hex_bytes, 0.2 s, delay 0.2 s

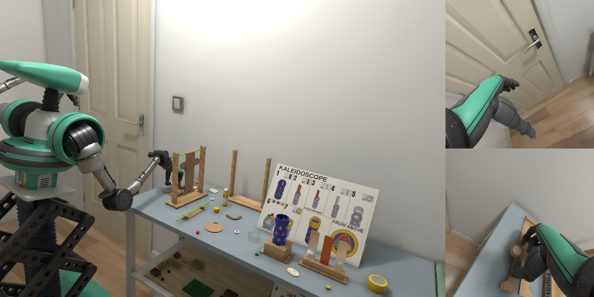R -221 654 1506, 1 100 0, 61 0 79, 18, tips 17 23 107, 17 68 108, 6 44 66, -10 42 58, -22 40 53. L -890 298 1730, 0 100 0, -57 0 -82, 96, tips 15 12 123, 21 -106 124, 4 -106 125, -13 -107 122, -28 -104 102. Base. Camera 677, 2 27 96, 100 -8 0

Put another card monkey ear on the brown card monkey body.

88196384D80780A8CCF84800800800800800800800800800800800800800800800800800800800800800000800800800800800800800800800800800800800800800800800800
